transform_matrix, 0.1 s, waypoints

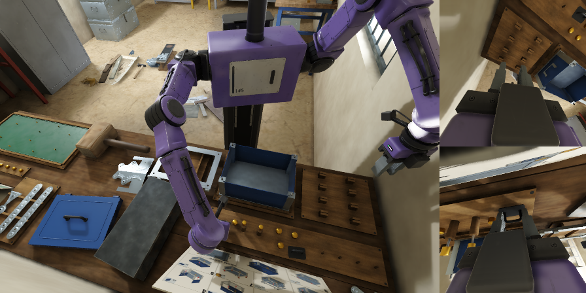R 555 -187 23, -40 14 -91, -33 -94 0, 38. L 520 300 242, 0 0 -100, 0 -100 0, 30. Base. Camera 797 -169 765, -62 2 -78, 8 100 -4
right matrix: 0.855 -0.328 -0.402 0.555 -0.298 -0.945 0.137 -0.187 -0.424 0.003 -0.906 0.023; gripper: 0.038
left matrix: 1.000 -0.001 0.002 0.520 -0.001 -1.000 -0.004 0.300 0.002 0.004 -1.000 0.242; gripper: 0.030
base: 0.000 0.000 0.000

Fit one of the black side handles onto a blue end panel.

right matrix: 0.855 -0.328 -0.402 0.555 -0.298 -0.945 0.138 -0.187 -0.425 0.002 -0.905 0.033; gripper: 0.028
left matrix: 1.000 -0.003 0.003 0.520 -0.003 -1.000 -0.001 0.300 0.003 0.001 -1.000 0.241
